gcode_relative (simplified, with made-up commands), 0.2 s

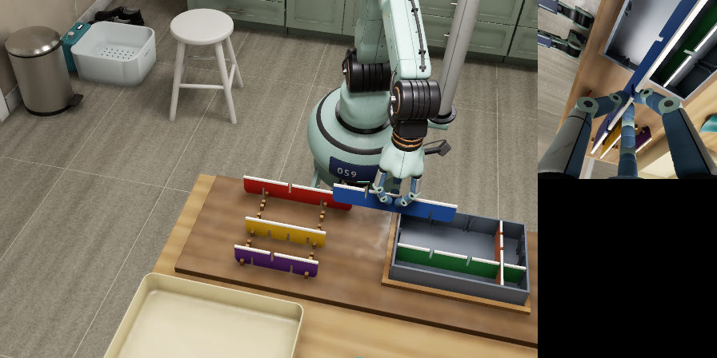R 426 121 139, 1 -2 -100, 100 1 1, 6, tips 0 -8 146, 10 7 147, -10 7 147. Base. Camera 1412 103 1085, -70 -18 -69, -26 97 1

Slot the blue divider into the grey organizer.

G91 G1 X-7.9 Y57.0 Z-0.3 A0.0 B0.0 C0.0 S0.0
